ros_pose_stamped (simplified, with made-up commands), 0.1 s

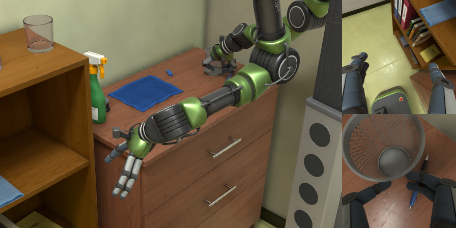R 660 -283 29, 41 -28 -87, -57 -82 0, 28, tips 0 -23 130, 12 21 131, -12 21 131. L 205 520 136, 23 53 -82, 92 -38 1, 126, tips 0 75 145, 12 -74 147, -12 -74 147. Camera -761 1136 994, 66 -55 -51, -63 -78 3
right_pose: {position: {x: 0.6596, y: -0.2829, z: 0.0294}, orientation: {x: 0.923, y: -0.287, z: 0.244, w: 0.078}}
right_gripper: {position: 0.0277}
right_thumb: {thumb_x: 0.0000, thumb_y: -0.0234, thumb_z: 0.1295}
right_index: {index_x: 0.0115, index_y: 0.0215, index_z: 0.1307}
right_middle: {middle_x: -0.0115, middle_y: 0.0214, middle_z: 0.1307}
left_pose: {position: {x: 0.2054, y: 0.5200, z: 0.1356}, orientation: {x: -0.792, y: -0.531, z: -0.254, w: 0.166}}
left_gripper: {position: 0.1261}
left_thumb: {thumb_x: 0.0000, thumb_y: 0.0752, thumb_z: 0.1454}
left_index: {index_x: 0.0115, index_y: -0.0741, index_z: 0.1465}
left_middle: {middle_x: -0.0115, middle_y: -0.0741, middle_z: 0.1465}

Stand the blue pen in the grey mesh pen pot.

right_pose: {position: {x: 0.6441, y: -0.2804, z: 0.0291}, orientation: {x: 0.922, y: -0.314, z: 0.215, w: 0.074}}
right_gripper: {position: 0.0280}
right_thumb: {thumb_x: 0.0000, thumb_y: -0.0236, thumb_z: 0.1296}
right_index: {index_x: 0.0115, index_y: 0.0216, index_z: 0.1308}
right_middle: {middle_x: -0.0115, middle_y: 0.0216, middle_z: 0.1308}
left_pose: {position: {x: 0.2052, y: 0.5202, z: 0.1356}, orientation: {x: -0.791, y: -0.531, z: -0.254, w: 0.166}}
